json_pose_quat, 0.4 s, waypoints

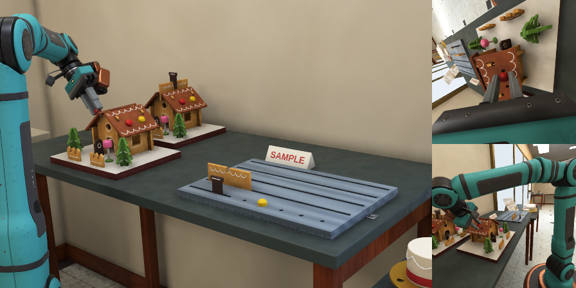R 429 364 139, 16 -62 -76, -19 74 -65, 20. Camera -232 -1210 474, 55 79 -27, 81 -58 -4
{"arm": {"position": [0.429, 0.364, 0.139], "rotation": [0.043, -0.120, 0.932, -0.341], "gripper": 0.020}}

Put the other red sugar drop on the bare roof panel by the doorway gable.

{"arm": {"position": [0.429, 0.361, 0.137], "rotation": [0.042, -0.120, 0.933, -0.337], "gripper": 0.019}}
